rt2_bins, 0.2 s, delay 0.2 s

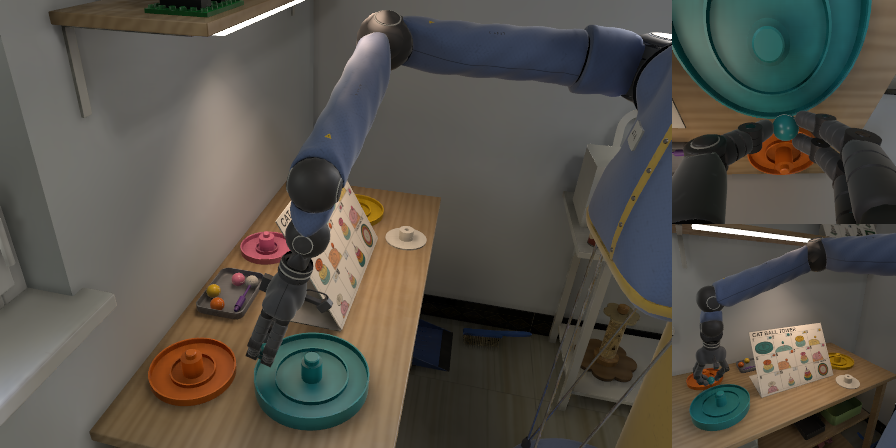R 808 198 99, 30 5 -95, 9 99 8, 23, tips 0 -24 176, 15 23 178, -15 22 178. Camera 584 960 827, 11 -86 -50, -99 -14 2

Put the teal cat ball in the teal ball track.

0 128 129 117 128 128 128 240 128 128 128 128 128 128 128 128 128
